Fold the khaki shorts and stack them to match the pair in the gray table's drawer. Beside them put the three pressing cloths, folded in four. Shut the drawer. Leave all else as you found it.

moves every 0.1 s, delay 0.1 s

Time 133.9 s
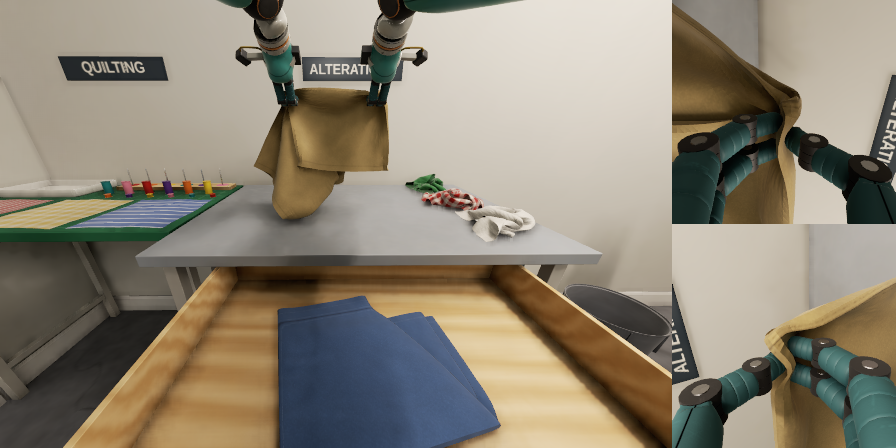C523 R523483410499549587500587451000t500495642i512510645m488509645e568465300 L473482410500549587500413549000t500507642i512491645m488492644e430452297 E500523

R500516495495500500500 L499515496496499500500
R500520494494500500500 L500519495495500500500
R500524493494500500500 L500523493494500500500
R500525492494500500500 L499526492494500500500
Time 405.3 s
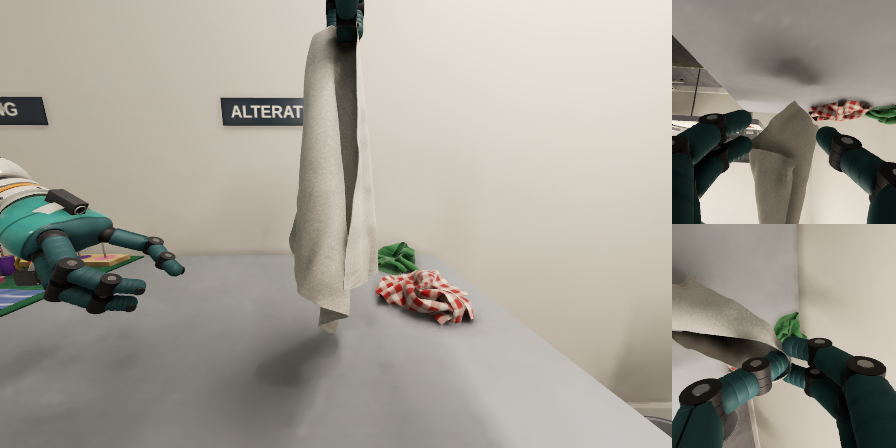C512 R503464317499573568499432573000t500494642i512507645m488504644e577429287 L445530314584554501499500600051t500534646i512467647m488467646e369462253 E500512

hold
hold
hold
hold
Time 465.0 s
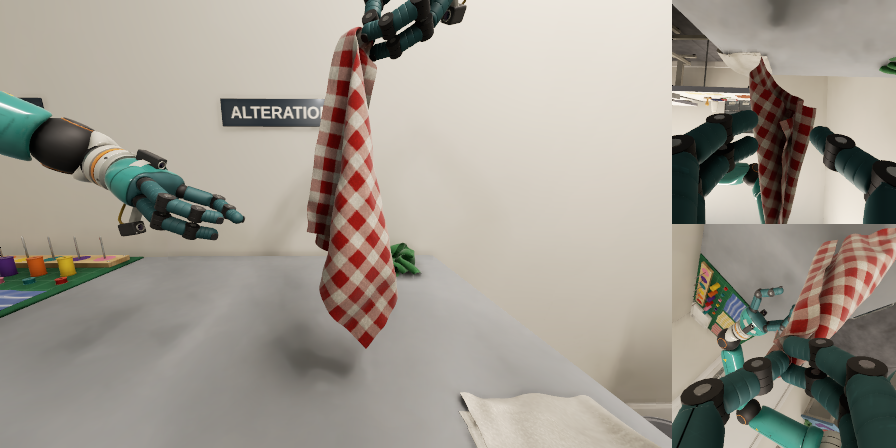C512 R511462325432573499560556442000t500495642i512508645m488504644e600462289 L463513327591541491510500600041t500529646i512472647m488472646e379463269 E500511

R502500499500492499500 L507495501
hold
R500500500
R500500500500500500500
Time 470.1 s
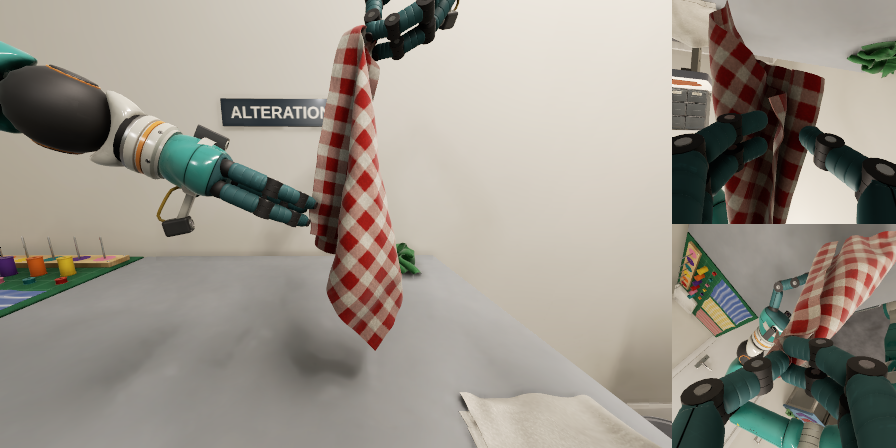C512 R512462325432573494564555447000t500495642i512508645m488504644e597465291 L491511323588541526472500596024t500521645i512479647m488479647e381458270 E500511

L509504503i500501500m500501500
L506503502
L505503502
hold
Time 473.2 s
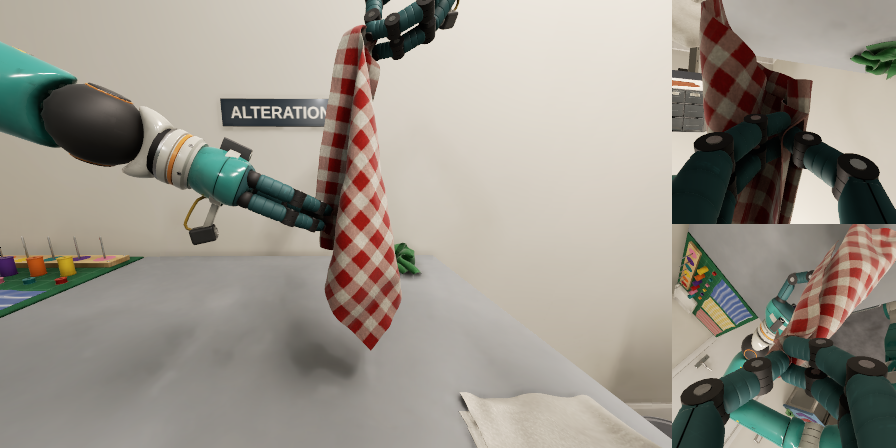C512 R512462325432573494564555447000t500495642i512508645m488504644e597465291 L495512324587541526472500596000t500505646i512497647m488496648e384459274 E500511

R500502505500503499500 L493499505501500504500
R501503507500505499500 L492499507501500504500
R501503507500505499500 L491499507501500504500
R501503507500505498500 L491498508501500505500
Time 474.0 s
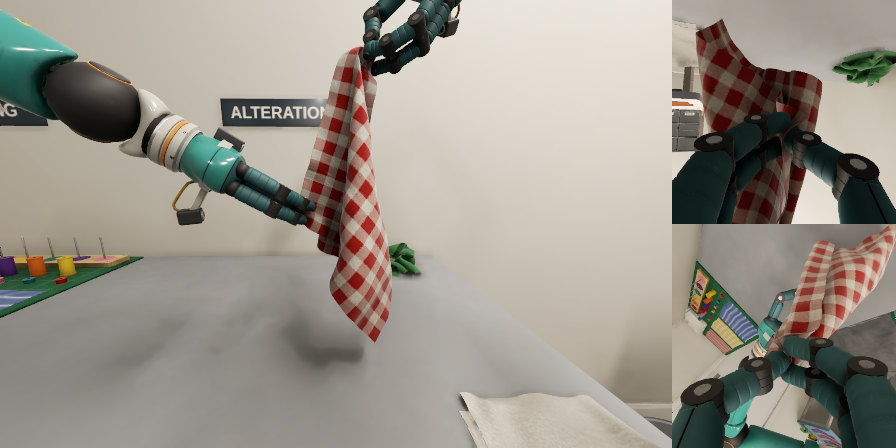C512 R512465331435576504558553438000t500495642i512508645m488504644e597464291 L487511330581552528472492596000t500505646i512497647m488496648e387447272 E500511

R500506512501509498500 L486496513502500509500e511476499
R500507513500510497500 L485495514502500510500e514475500
R500508514500510497500 L484495516502499510500e514475499
R499509516500511497500 L483495516502499510500
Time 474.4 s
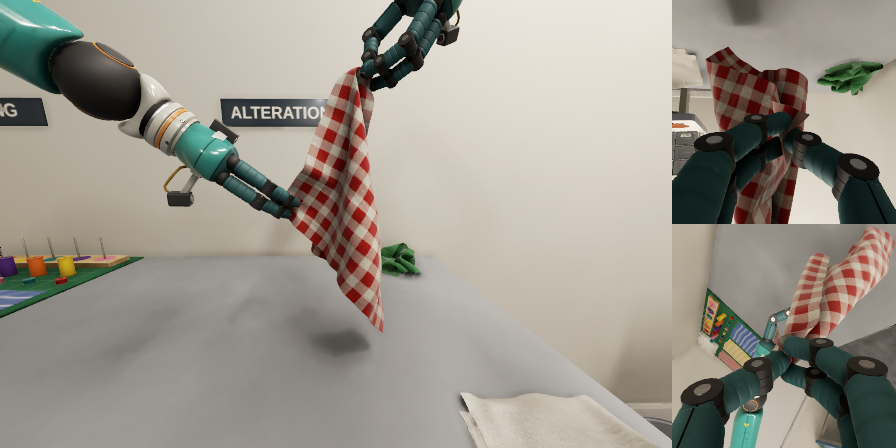C512 R512468336440579513551551431000t500495642i512508645m488504644e596463291 L480510336573562530473486595000t500504645i512497647m488496648e392437272 E500511

R498510517500512497500 L482493517502499511500
R498511517500512496500 L481493518503499512500
R498512517500512496500 L482492518503500513500
R498512517501513497500 L482492518503500513500e513486500
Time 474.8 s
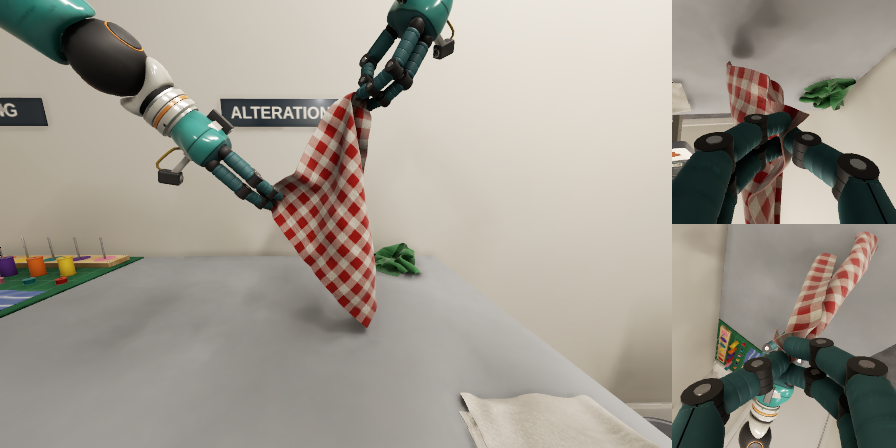C512 R512472344447582523541548422000t500495642i512508645m488504644e594462292 L472507344561571533475477594000t500504645i512497647m488496648e399428272 E500511

R497512518501513497500 L482491519503499513500e511490501
R496512518500513496500 L482491519503499512500e512491502
R496513517500513496500 L483491519503499512500e513491502
R496514517500512496500 L484492517503499512500e511494503
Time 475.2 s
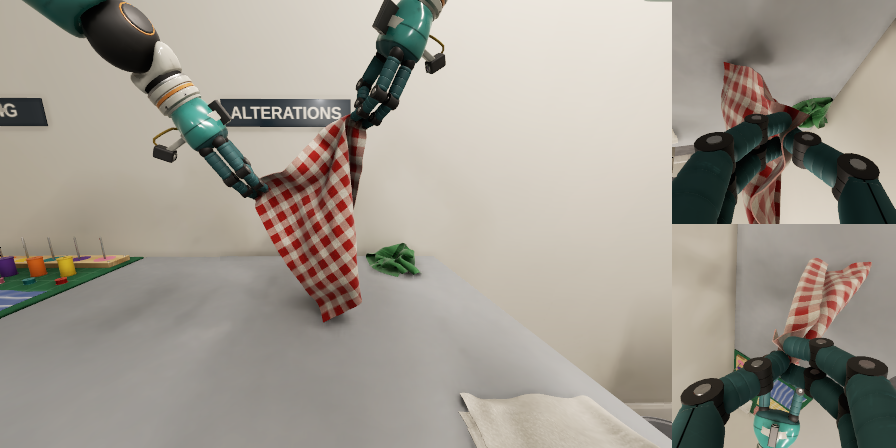C512 R510478352457584533527547416000t500495642i512508645m488504644e589462294 L464503352547580537479469593000t500504645i512498646m488496648e403424272 E500511

R495512517500512497500 L486490517503500512500e510495503
R495512516501511497500 L486490516503500511500e509497504
R495513515501510497500 L487492515502499511500e508500505
R495511514500510497500 L489492515502499510500e507501505
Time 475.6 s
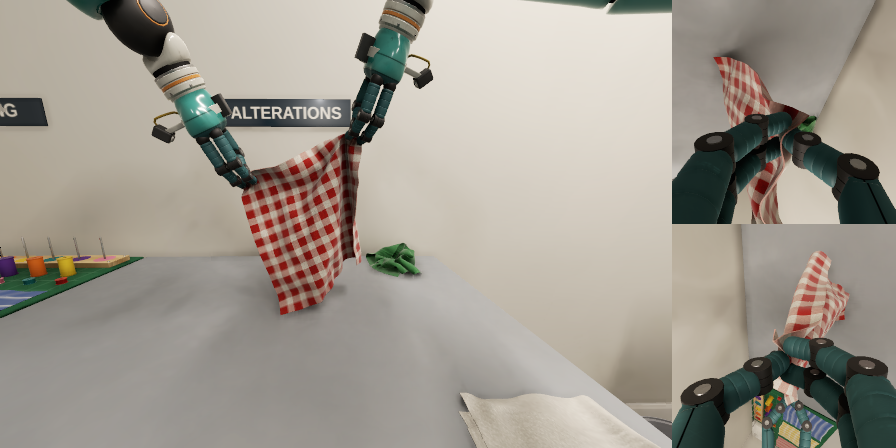C512 R509484359468586540515546412000t500496642i512508645m488504644e583462296 L457500360532586541485462591000t500504645i512498646m488496648e407423274 E500511

R495510512500510497500 L490493514502500509500e507501505
R495510511500509498500 L491493512502500508500e504502504
R496510511500508498500 L492493511502500508500e503503504
R496508510501507498500 L493494510502500507500e504502504
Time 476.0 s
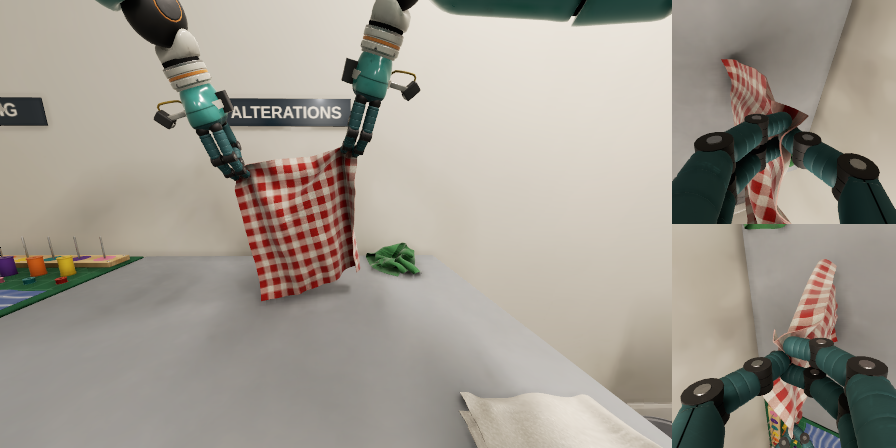C512 R507488365477587543504545411000t500496642i512508645m488504644e576461298 L453496365521588543490458590000t500504645i512498646m488496648e409424276 E500511

R496508508501506498500 L494495509502499506500e504502504
R496507507500505499500 L495495508502499505500e504501503
R496507507500505499500 L495495507501500505500e504502504
R497506507500505498500 L495496507501500505500e503503504
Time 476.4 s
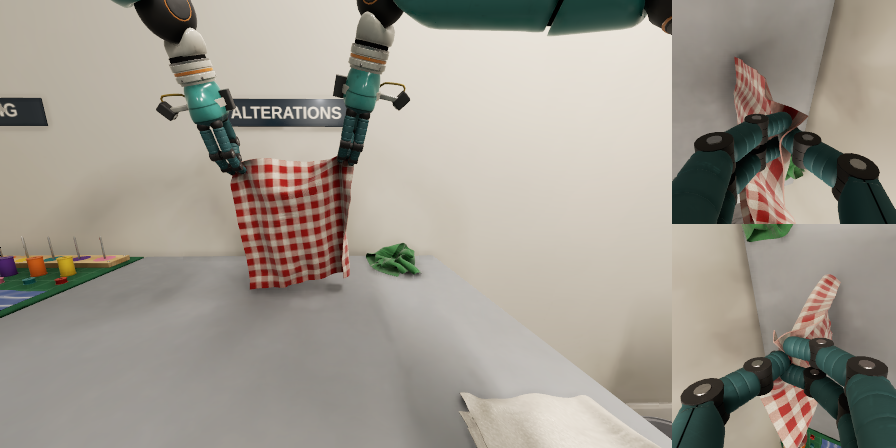C512 R505492369483587545497546411000t500496642i512508645m488504644e571462299 L450494369513588546493455589000t500504645i512498646m488496648e410425277 E500511

R497505506500504499500 L496497506501500504500e503502503
R498503503 L498498503e502501502
R500501501 Le501500501
hold
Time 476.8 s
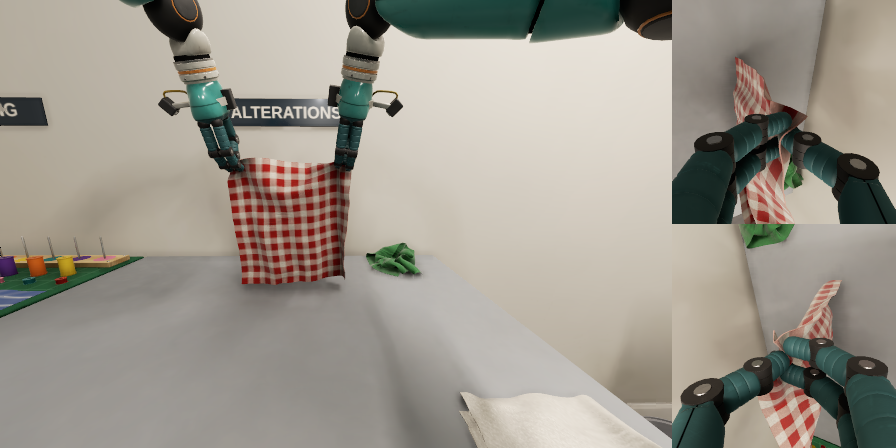C512 R504494371486588546494546411000t500496642i512508645m488503644e569462299 L448493371509588546495454589000t500504645i512498646m488496648e411425278 E500511

R500501500500500499500
hold
hold
hold
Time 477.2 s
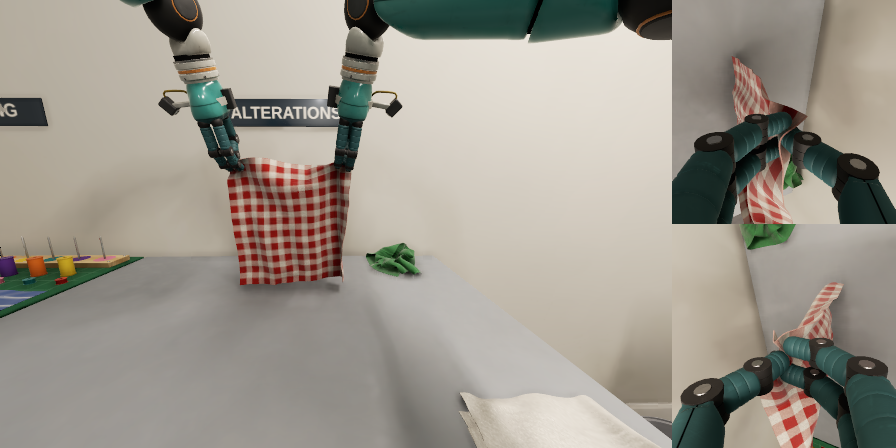C512 R504494371487588546494546411000t500496642i512508645m488504644e569462299 L448493371509588546495454589000t500504645i512498646m488496648e411425278 E500511

E502506
E509525
E517550
E522566
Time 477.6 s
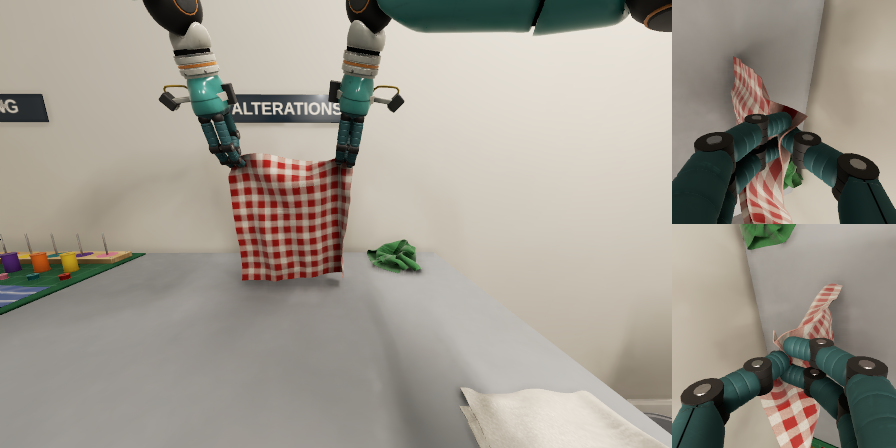C515 R507493371488588546492546411000t500496642i512508645m488504644e570461298 L451492372510588546497454589000t500504645i512498646m488496648e412424280 E501515

E520560
hold
hold
hold
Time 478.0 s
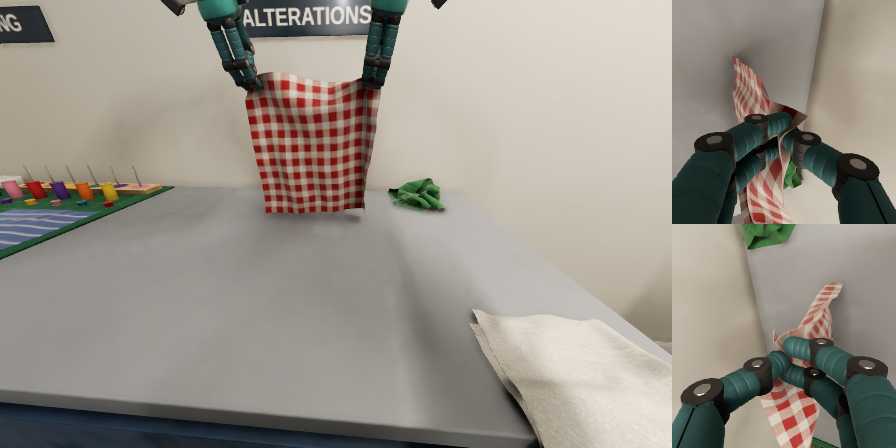C528 R518487370491588547486546412000t500496642i512508645m488504644e575455292 L462486376513588545503454589000t500504645i512498646m488496648e416419287 E505528

hold
hold
hold
hold
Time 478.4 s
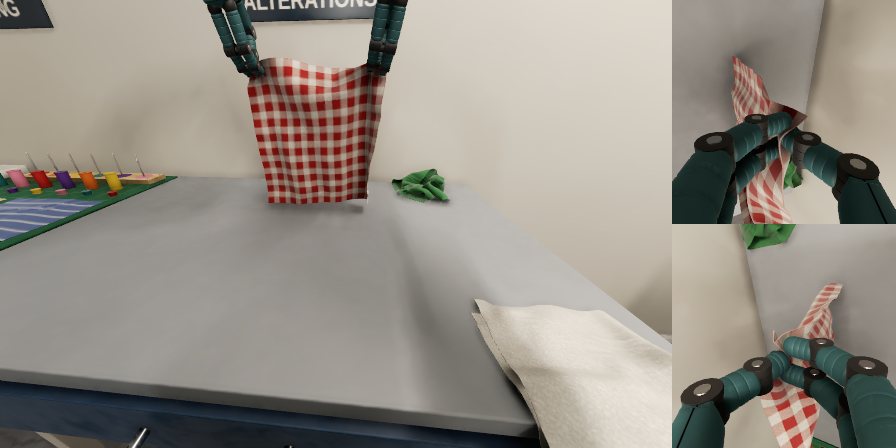C529 R519487370491588547485546412000t500496642i512508645m488503644e576455292 L463486376513588545504454589000t500504645i512498646m488496648e417419287 E506528

hold
R500510495501500500500 L498510496501500498500e491505500
R501519490 L496520491501500496500e481511499
R501523483 L495524482e475512496
R499519475 L496519474500500498500e476505491
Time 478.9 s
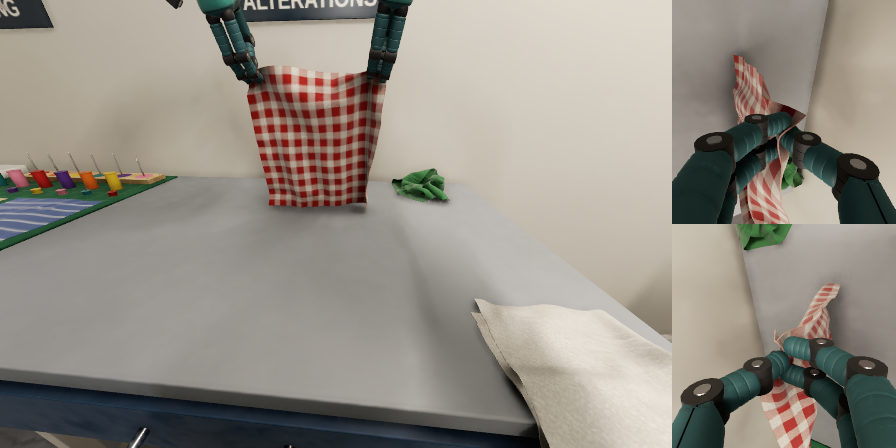C529 R519492367491587548485547413000t500496642i512508645m488504644e580459291 L462492373516587546502453588000t500504645i512498646m488496648e410422286 E506528

R497517467499500501500 L497516467499500499500e477503489
R497518462497500501500 L496518462497500500500e477505489
R497515462495500500500 L496516461495501500500e480502488
R497515462494500500500 L496516462495501500500e484500488
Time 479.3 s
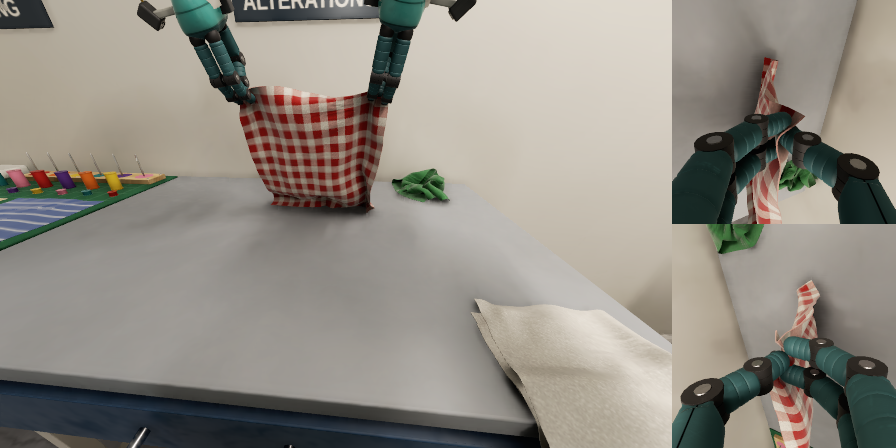C529 R518500352491588546485545412000t500496642i512508645m488503644e588463289 L460499358517588544502455589000t500504645i512498646m488496648e400423281 E506528

R496517463494499501500 L497517463495501501500e484506491
R497518465494499501500 L497517465494501501500e484509493
R497515468495499500500 L497515468494501500500
R497517469494499500500 L497517468494501500500
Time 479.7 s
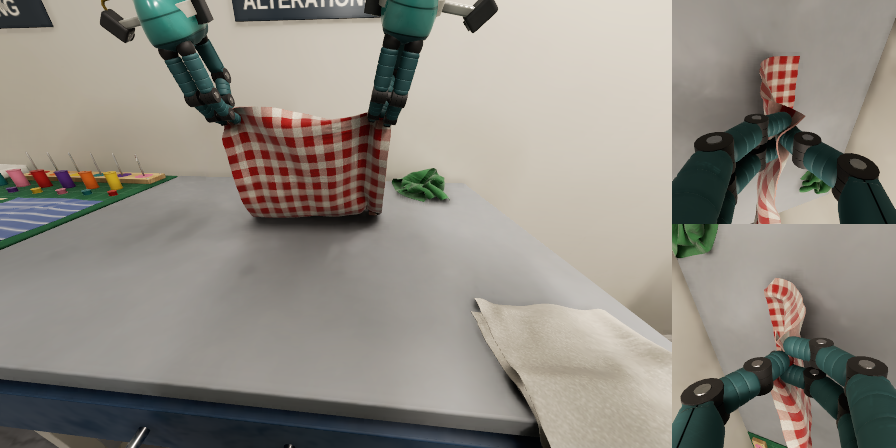C529 R516507336490591539486537408000t500496642i512508645m488503644e592467287 L459506343517591537503462593000t500504645i512498646m488496648e393425277 E506528

R496518469493499501500 L497518469493501501500
R497518470493499501500 L497517470493501501500
R497518472492499500500 L497519471492501501500
R497520473491499500500 L497520472491501501500
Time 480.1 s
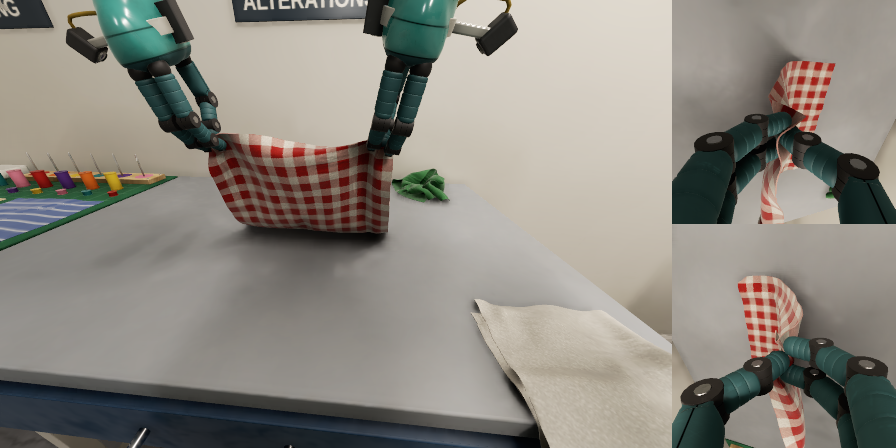C529 R515515322488595530487528405000t500495642i512508645m488503644e593471286 L457514329517595527505471596000t500504645i512498646m488496648e390428275 E506528

R497520474491498501500 L498520473491501501500e495511502
R498521474490498501500 L498520474490502501500e496511503
R498520475490499501500 L497520475490502501500
R497519476490499501500 L498519476491501501500
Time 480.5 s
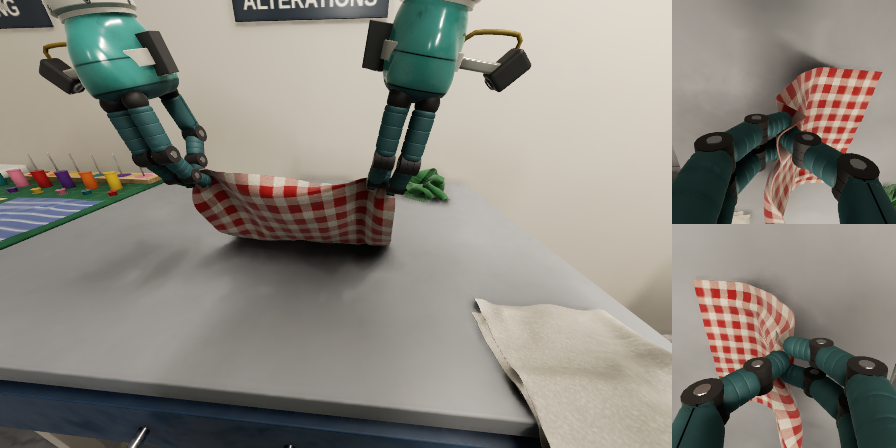C529 R514524310487598516489514402000t500495642i512508645m488503644e594477285 L456523317516598513507485599000t500504645i512498646m488496648e389431276 E506528

R497519478491498501500 L498519478491501501500
R498517480491498501500 L498517480490501501500
R499516482491499501500 L498516482490502501500
R499516483491499501500 L498515483491502501500
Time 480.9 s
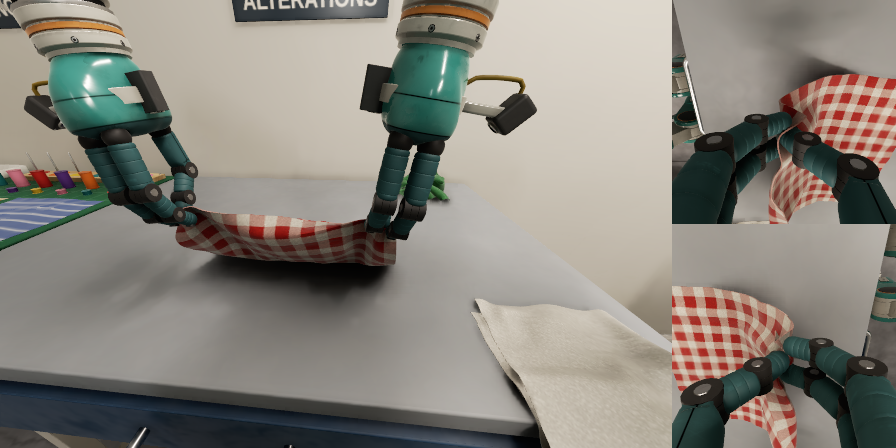C529 R513532300485599502491501400000t500495642i512508645m488503644e594483284 L455531307514599499509499600000t500504645i512498646m488496648e390435279 E506528

R498516483491499501500 L498515483491501501500
R498514485491499501500 L498514484491501501500
R499508490494499501500 L499509490
L500503497498500500500
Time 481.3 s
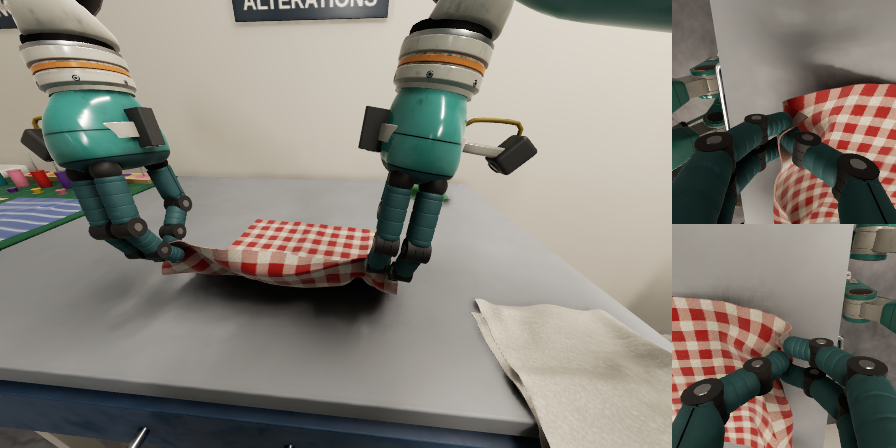C529 R512538293484598489492487401000t500495642i512508645m488503644e594487283 L454537300513598486511512599000t500504645i512498646m488496648e391438281 E506528

R500500500
hold
hold
hold
R502499514499501500500 L502499517499502500500e508500507
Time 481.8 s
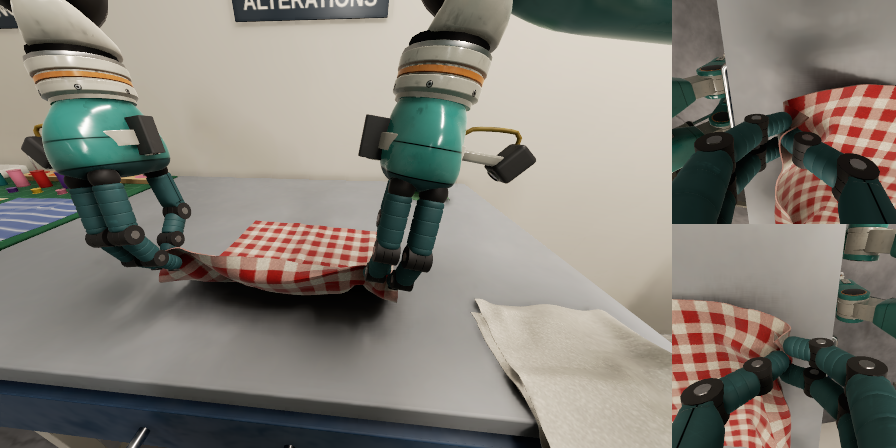C529 R512538293484598488493487401000t500495642i512508645m488503644e594487283 L455537299513598486511513599000t500504645i512498646m488496648e391438282 E506528

R504498528498502500500 L503498534498503500500e514502513
R505498534497503500500 L504498540497504500500e518504517
R504498533498503500500e497497502 L503499539497504501500e518508516
R504500529498503501500e493495504 L503500536498503501500e518510516
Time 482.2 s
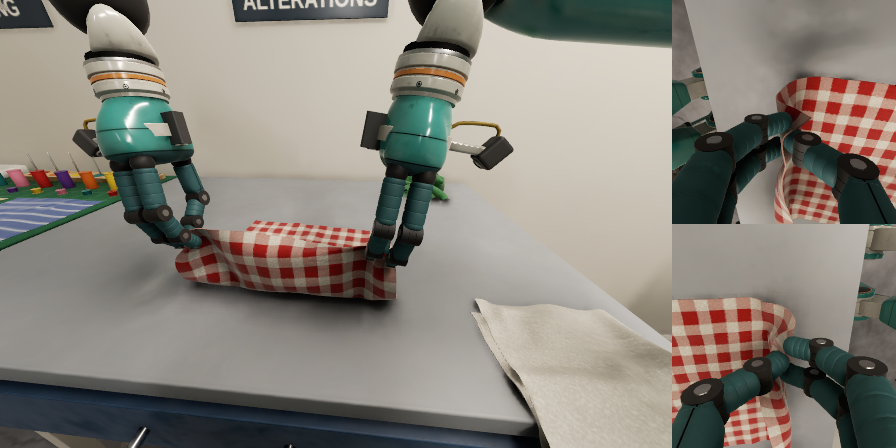C529 R514537304483598485489484402000t500495642i512508645m488503644e592486284 L456537313512598482516516597000t500504645i512498646m488496648e398440288 E506528

R504502526497502501500 L503502533497503501500e518511515
R504503525497502501500 L504504531497503501500e520511515
R503505525497502500500 L503505530497503501500
R503506523497502500500 L503505529497503501500
